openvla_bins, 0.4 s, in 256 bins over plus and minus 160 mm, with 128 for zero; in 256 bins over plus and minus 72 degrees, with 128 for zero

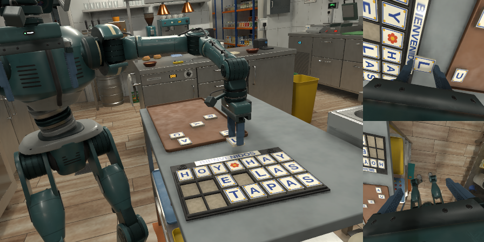R -281 -67 534, 9 93 36, -82 27 -50, 110. L 166 49 805, 9 93 36, -22 -34 92, 51. Base. Camera 404, -9 -93 -36

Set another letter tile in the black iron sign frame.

128 128 128 128 128 128 255 122 158 56 128 130 128 95 128 128 128
